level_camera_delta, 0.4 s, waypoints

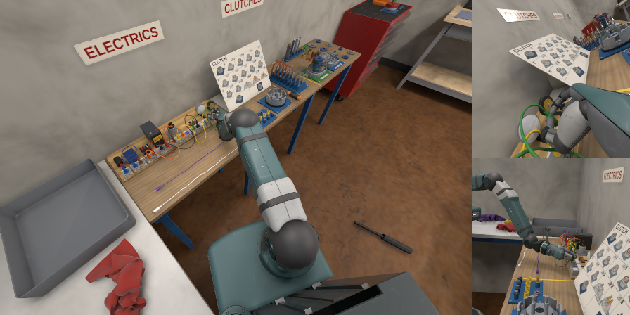R -153 707 837, -81 21 54, 57 9 82, 0, tips 18 36 105, 20 57 108, 7 45 62. Base. Camera 1629, 0 81 59, 100 0 0

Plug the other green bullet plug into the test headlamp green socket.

R501503500501500502500t501507497i501492495m500500500 B500500500
